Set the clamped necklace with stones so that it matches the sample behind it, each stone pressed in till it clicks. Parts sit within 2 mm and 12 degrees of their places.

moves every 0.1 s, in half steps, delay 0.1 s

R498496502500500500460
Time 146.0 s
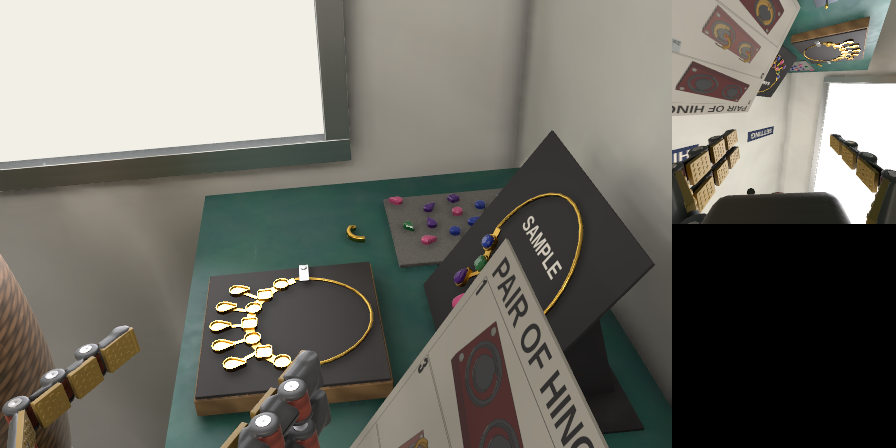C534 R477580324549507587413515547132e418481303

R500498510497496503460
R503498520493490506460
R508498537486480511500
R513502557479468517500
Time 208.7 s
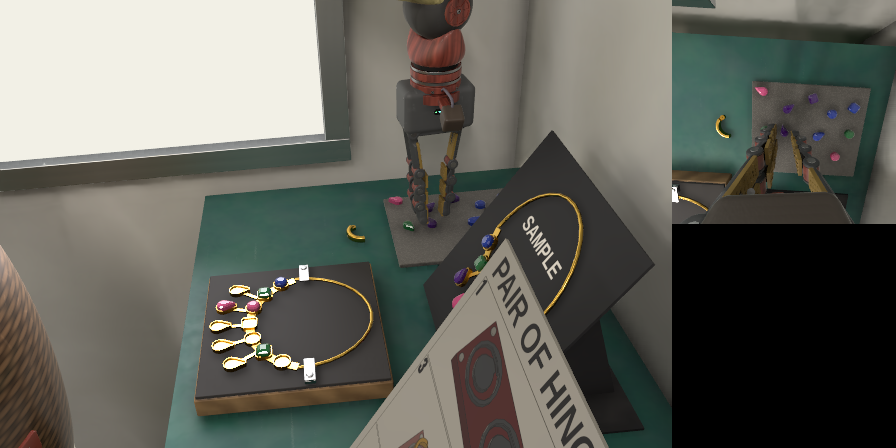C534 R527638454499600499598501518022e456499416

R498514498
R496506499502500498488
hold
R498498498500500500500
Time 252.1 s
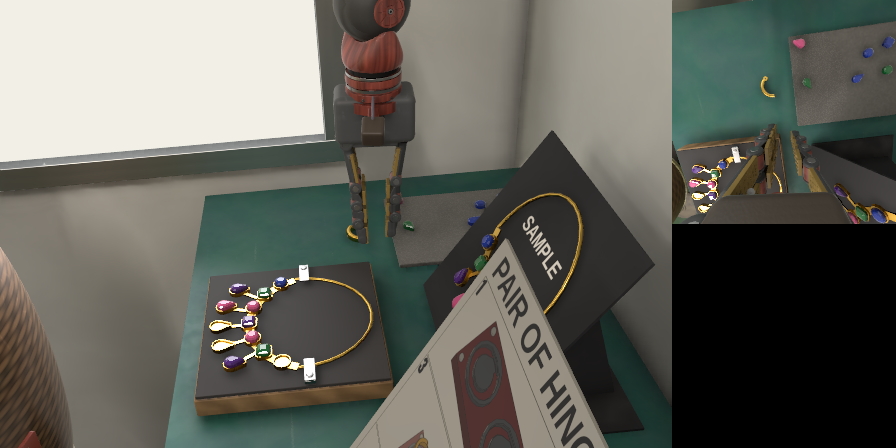C534 R509629435499600499600501499022e444482405

R584496571502506498500
R586496571502504498500
R588498570502504498500
R584500571502506498500
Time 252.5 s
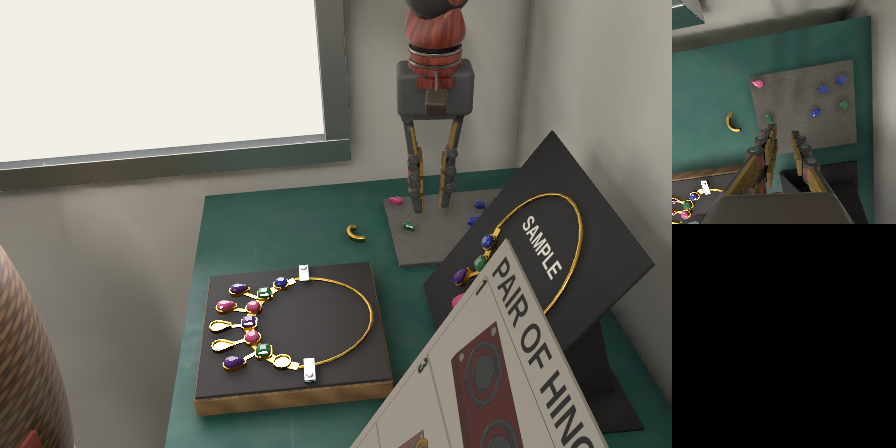C534 R528629450499600499600501495022e454495413

R569506560
R551512544502502498500
R530514524502502498500
R512512509
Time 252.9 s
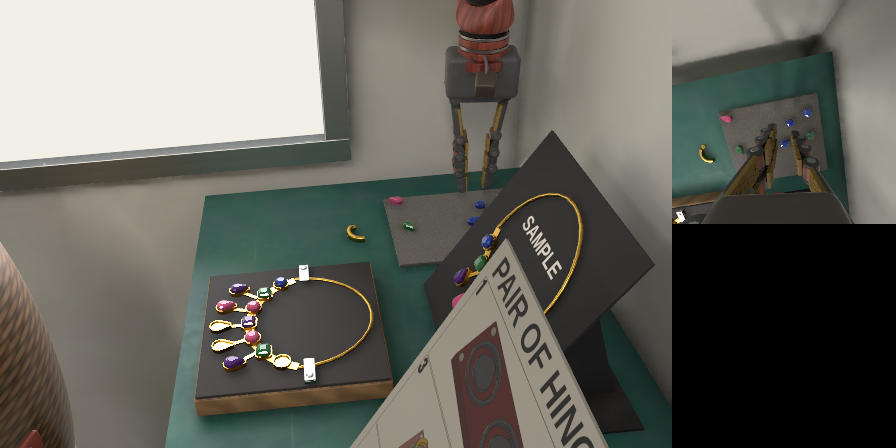C534 R544631464499600499600501492022e462512419

R502506502
hold
hold
hold
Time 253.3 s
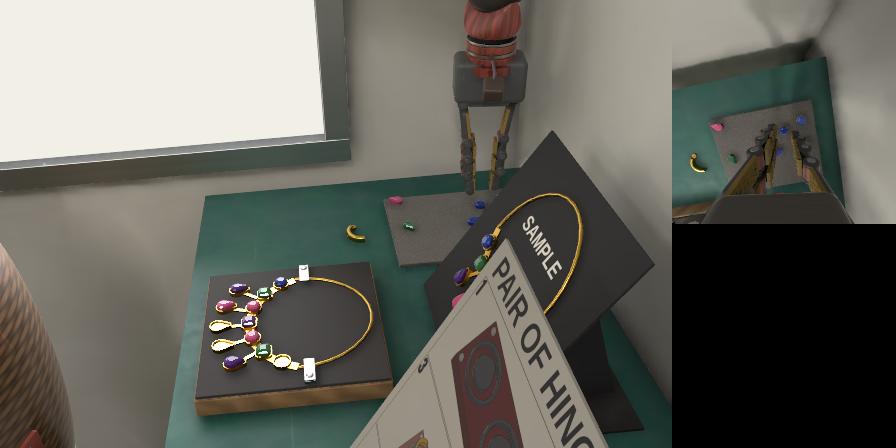C534 R546633465500600500600500491022e463516420

hold
R497512497
R497528497
R497534497
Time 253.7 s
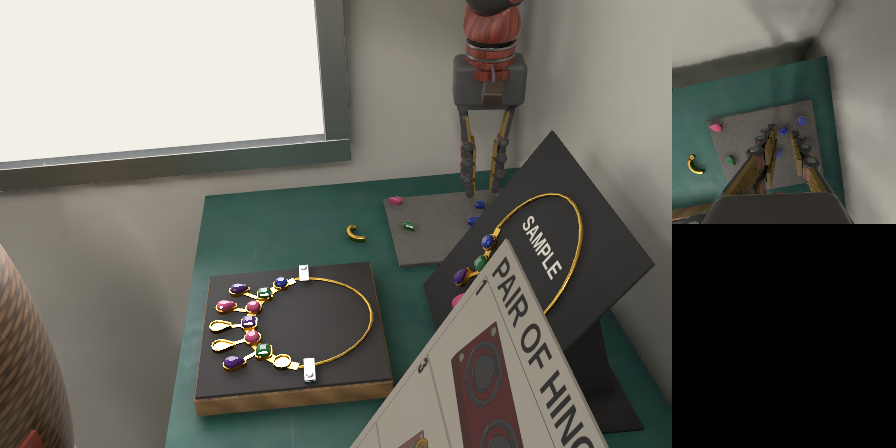C534 R546636465500600500600500491022e463516420

R498526498
R498514498
R496506499500500500489
R498498498
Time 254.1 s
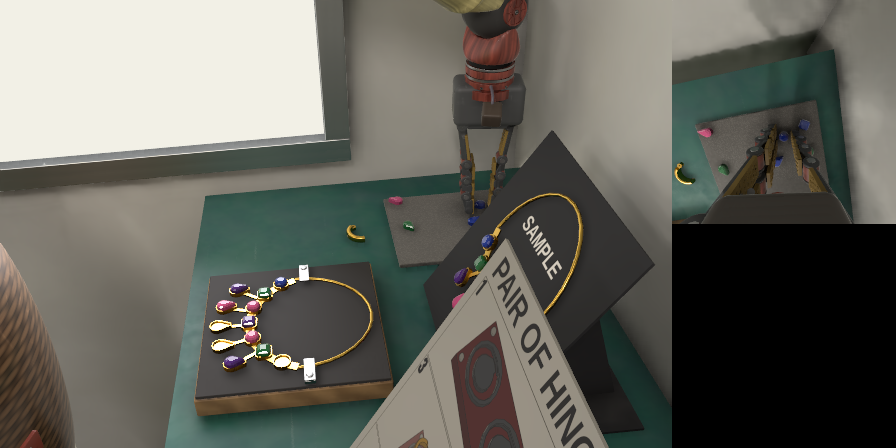C534 R546641465500600500600500491022e464520421

Re509510504
hold
hold
hold
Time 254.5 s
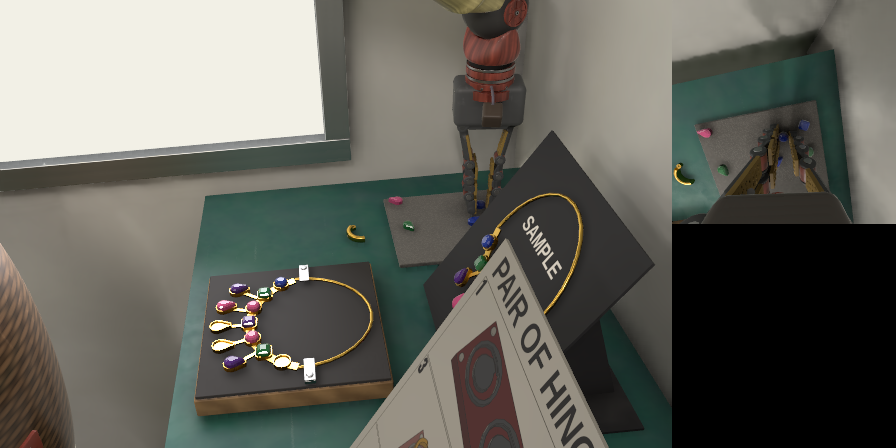C534 R546642465500600500600500491015e465520421

hold
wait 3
R495496497
hold
hold
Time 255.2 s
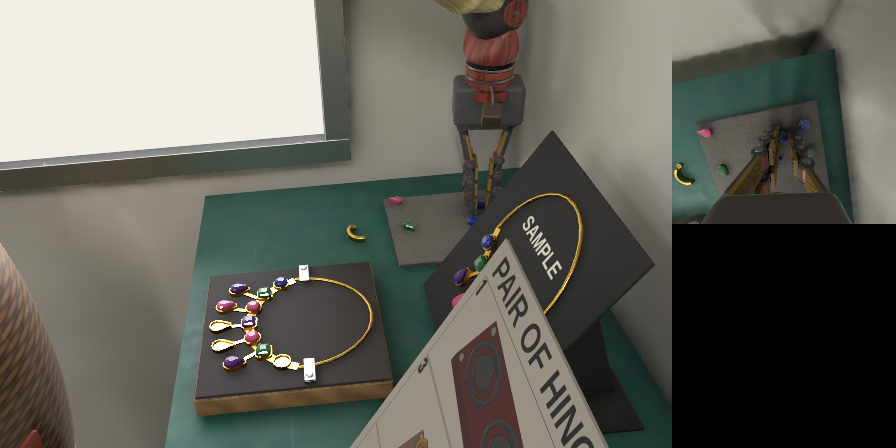C534 R546642465500600500600500491014e465520421

hold
R496480499
R495464497502498500500
R487442487502490500500
R470434468500478500500
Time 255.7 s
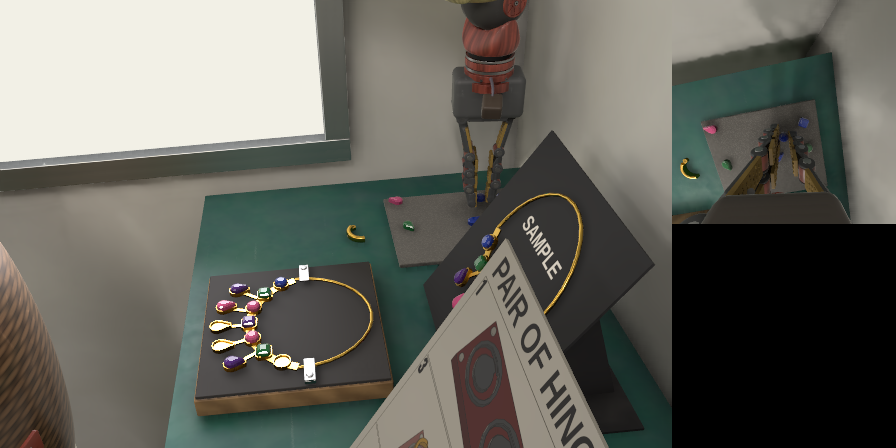C534 R546637464500600500600500493014e464517421

R450444442500470500500
R430468418498466500500
R421488405498464500500
R421494405498464502500
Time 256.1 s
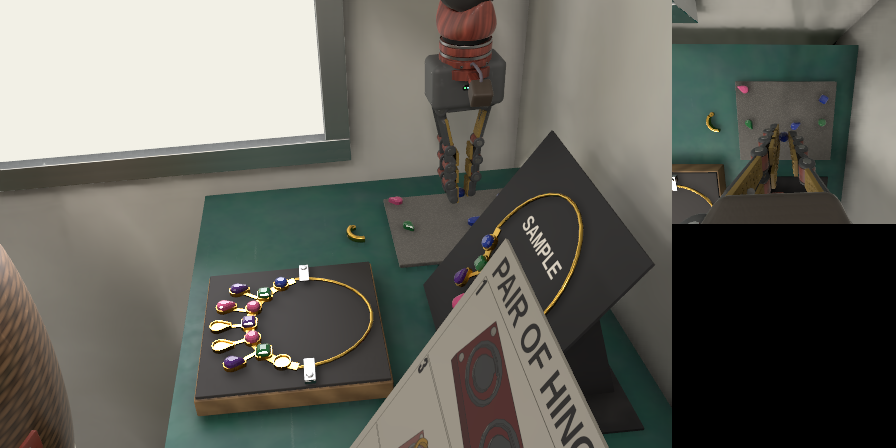C534 R534628451501600500599499515014e457499414

R419498406498464502500
R419498408498464502500
R419496406498464500500
R419494406498464500500
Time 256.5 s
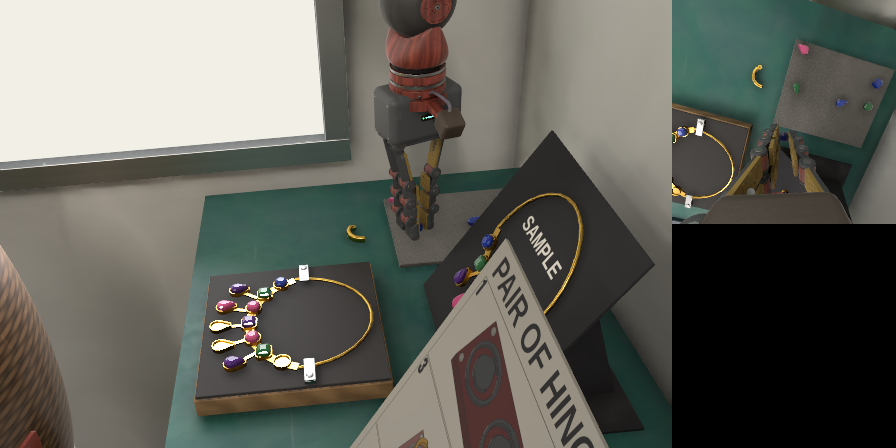C534 R517628431500600500591499541014e449485403

R419496406498464502500
R421496405498466502500
R421498407498466500500
R421496407500464500500
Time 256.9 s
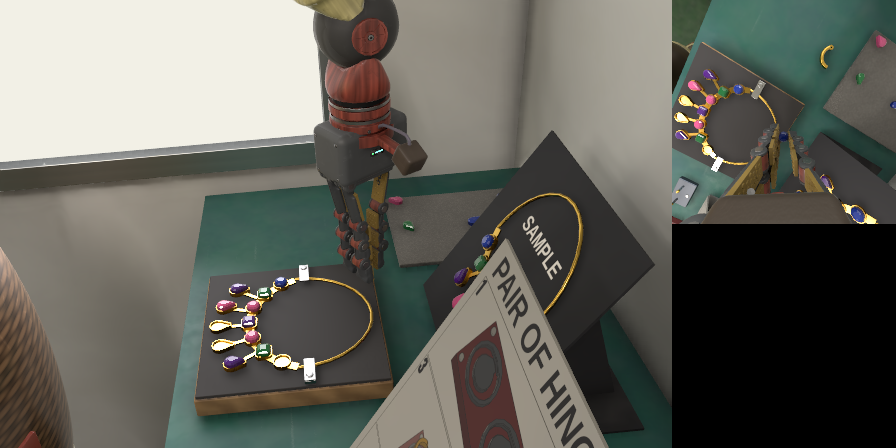C534 R500628410501600500577499564014e441475393

R419496406498464502500
R421496407498464502500
R433500423498470500500
R449504440498476500500
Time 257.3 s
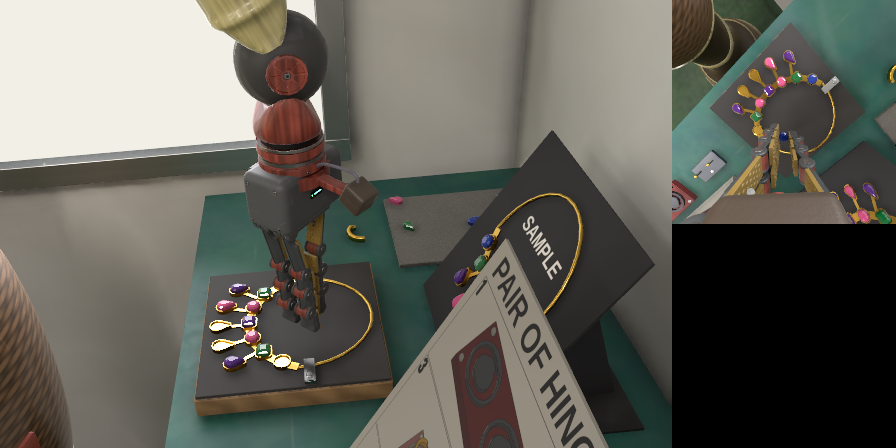C534 R484628391500600501558499582014e433468382

R466506461498484500500
R483508477498490500500
R491504490
hold
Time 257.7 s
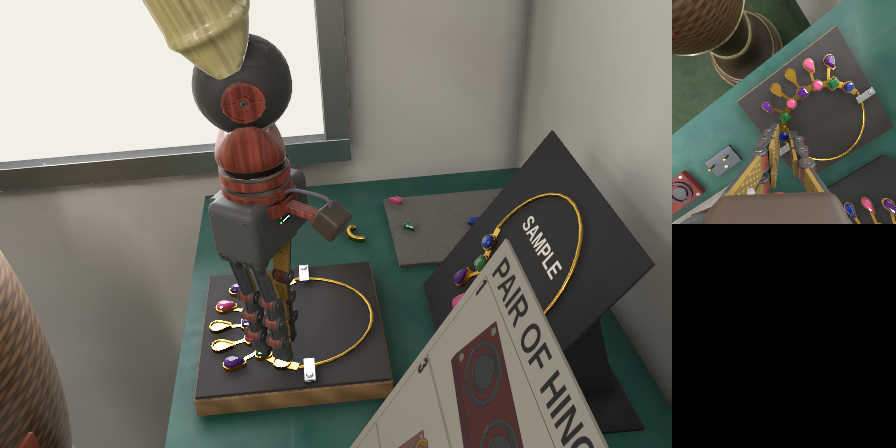C534 R477630383500600500548500587014e430467378

hold
R498504500
R498514500
R498516500
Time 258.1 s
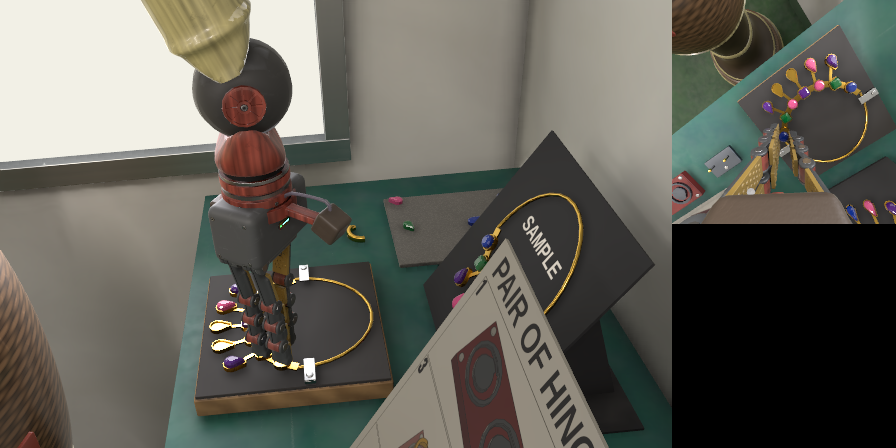C534 R477631384500600499549501587014e431468378

R500512498
R498508498
R498504498
R498502498
